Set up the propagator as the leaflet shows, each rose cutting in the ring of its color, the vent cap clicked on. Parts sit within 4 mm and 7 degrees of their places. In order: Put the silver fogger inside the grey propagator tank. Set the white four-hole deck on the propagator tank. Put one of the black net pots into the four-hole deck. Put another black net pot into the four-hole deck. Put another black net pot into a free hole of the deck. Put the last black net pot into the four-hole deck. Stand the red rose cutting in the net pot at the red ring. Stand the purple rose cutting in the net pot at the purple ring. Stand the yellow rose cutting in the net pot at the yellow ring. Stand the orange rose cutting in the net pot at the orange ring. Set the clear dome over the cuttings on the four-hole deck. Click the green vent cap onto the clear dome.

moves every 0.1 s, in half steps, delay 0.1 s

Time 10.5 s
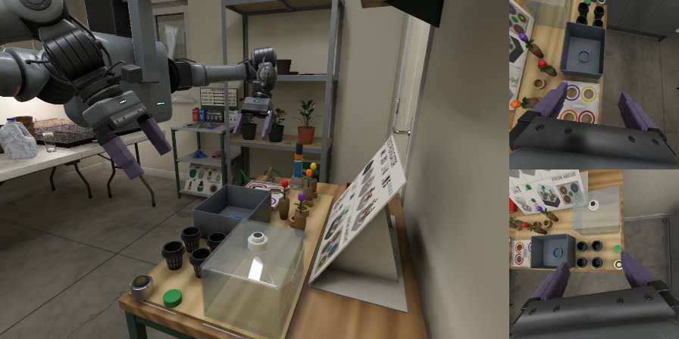C519 R452541381549587503479515403094e352494353 L496550483472583451411496545094e499498590

hold
B498496500
B494487500
B487474500
B481463500
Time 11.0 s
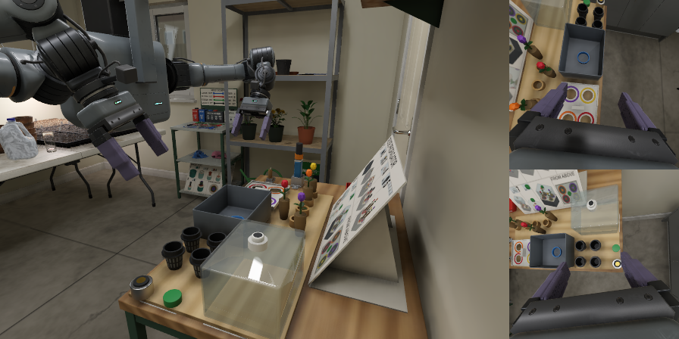C519 R450541379549587503479515403094e350494351 L493550481473583452411496545094e497498588

B477454500
B475449500
B475447500
B475449500
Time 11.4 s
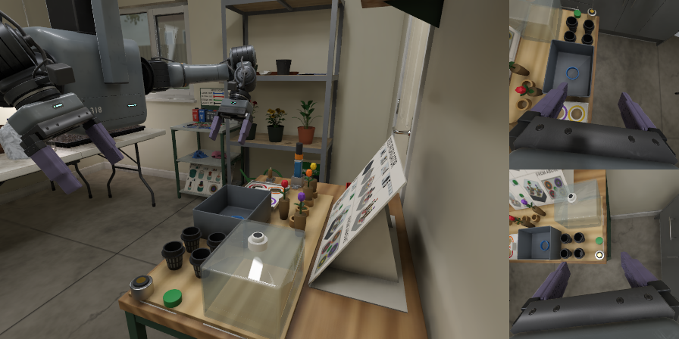C519 R432541363549587503479515403094e334494337 L476550465472583451411496545094e481498574

B477455500
B482463499
B487474499
B493486500
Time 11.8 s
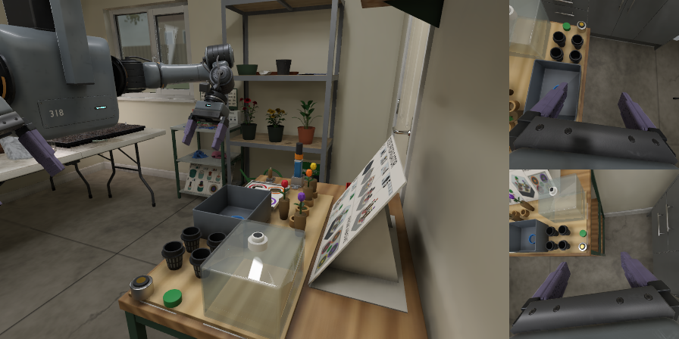C519 R416541348549587503479515403094e317494322 L459550451472583451411496545094e464498558

hold
hold
hold
hold
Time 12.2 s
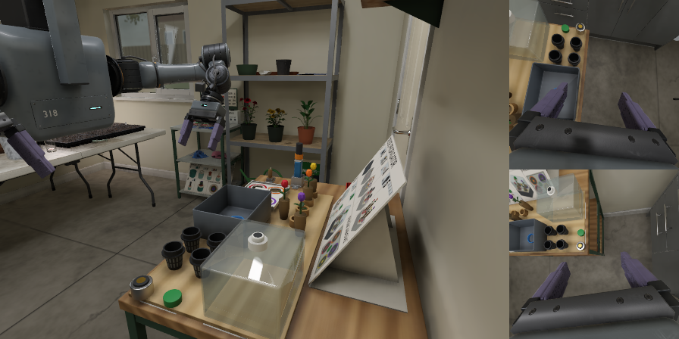C519 R415541347549587503479515403094e314494319 L458550450472583452411496545094e461498556

hold
hold
L497504488500496500467
L496510472502492500500
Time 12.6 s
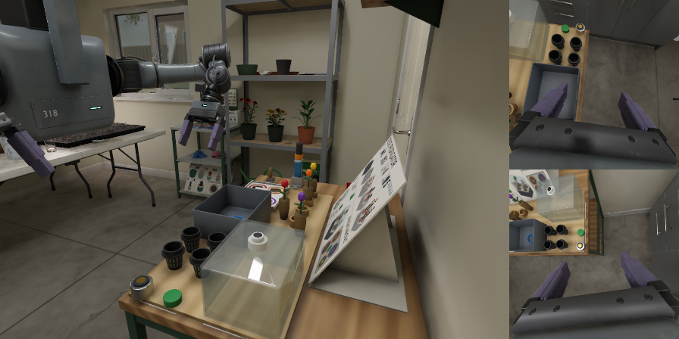C519 R415541347549587503479515403094e314494320 L458550449473583451410496544094e462498556

L492520449504486498500
L486528427506478497500
L482532411506474497500
L482534403506474496500
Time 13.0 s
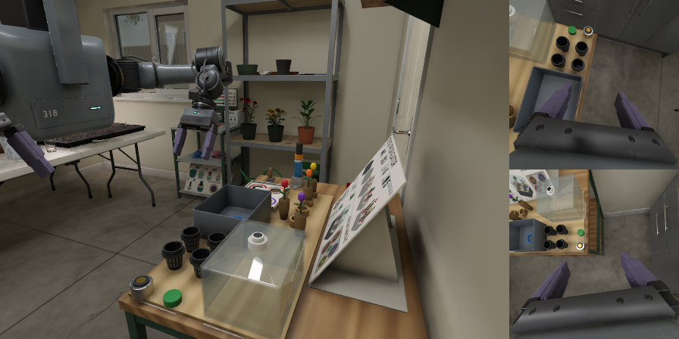C519 R414541347549587503479515403094e314494319 L456555436480585451405496532073e466500546

L482536401506474496500
L481536399506472496500e522504384
L482536401506472497500
L484534401506470497500
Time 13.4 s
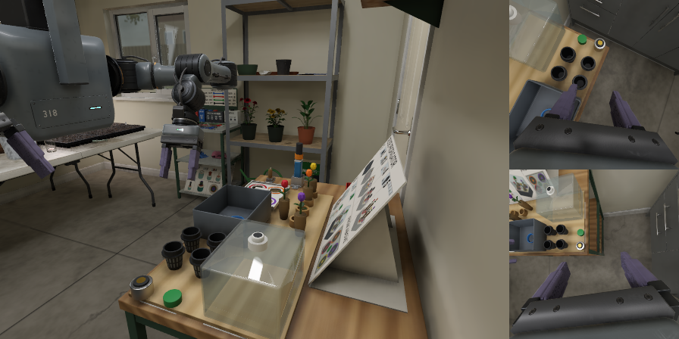C519 R414541347549587503479515403094e314494319 L452562417490587453401497515061e472502522

L482536403506468497500
L482536401508468497500
L482536403508468499500
L482536403508468499500
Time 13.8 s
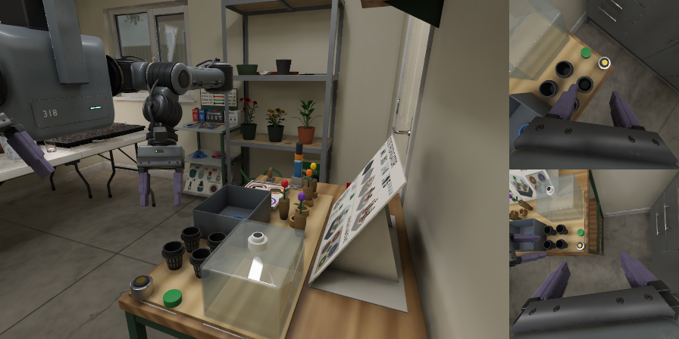C519 R414541347549587503479515403094e314494319 L447571392503590457401498488061e471503494

L482542407508470497500
L483546413506472497500
L489560437504480500500
L493568462502490500500
